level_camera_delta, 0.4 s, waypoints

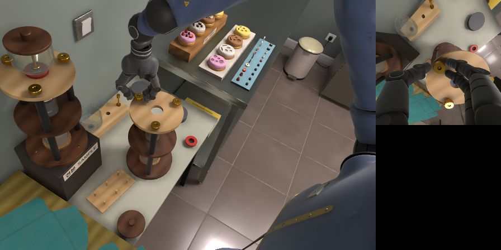R -39 721 688, 0 100 0, 98 0 22, 33, tips 0 -29 177, 15 27 178, -15 27 179. Camera 1816, 14 77 62, 98 -18 0

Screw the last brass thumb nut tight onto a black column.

R501500498500411500501i500501500m500500500
